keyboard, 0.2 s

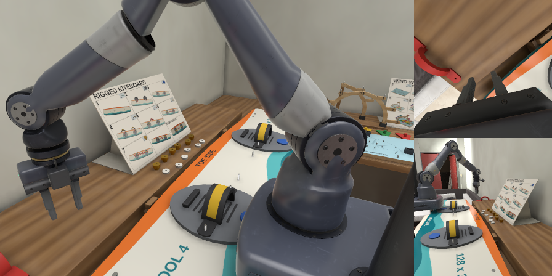R -292 364 422, 1 100 0, 76 -1 65, 38. Base. Camera 477, 1 42 91, 100 -3 0

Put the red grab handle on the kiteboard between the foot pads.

> a49 f7 s17 q9
